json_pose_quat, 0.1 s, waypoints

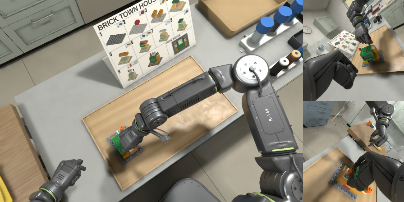R 465 -34 948, 0 0 -100, 20 98 0, 5, tips 15 26 90, 15 49 92, 6 38 52, -8 36 47, -18 35 43. L 527 136 976, 2 -32 -95, -32 89 -31, 0, tips 17 -37 67, 15 -40 105, 5 -37 62, -8 -34 55, -19 -32 50. Base. Camera 323 29 1733, 25 -28 -93, -73 -68 1
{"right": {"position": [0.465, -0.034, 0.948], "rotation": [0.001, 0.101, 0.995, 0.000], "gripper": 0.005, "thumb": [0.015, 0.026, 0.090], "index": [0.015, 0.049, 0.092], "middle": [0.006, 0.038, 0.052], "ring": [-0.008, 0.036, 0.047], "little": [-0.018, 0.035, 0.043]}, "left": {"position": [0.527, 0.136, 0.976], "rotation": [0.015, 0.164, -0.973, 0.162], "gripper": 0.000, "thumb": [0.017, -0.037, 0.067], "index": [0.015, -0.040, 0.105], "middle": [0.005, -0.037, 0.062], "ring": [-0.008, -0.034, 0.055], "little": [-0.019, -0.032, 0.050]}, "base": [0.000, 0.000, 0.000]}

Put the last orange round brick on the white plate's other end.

{"right": {"rotation": [0.001, 0.109, 0.994, 0.000], "gripper": 0.000, "thumb": [0.015, 0.033, 0.088], "index": [0.016, 0.042, 0.088], "ring": [-0.008, 0.035, 0.047]}, "left": {"position": [0.527, 0.136, 0.977], "rotation": [0.017, 0.168, -0.973, 0.160], "thumb": [0.017, -0.037, 0.068], "index": [0.014, -0.040, 0.104]}}
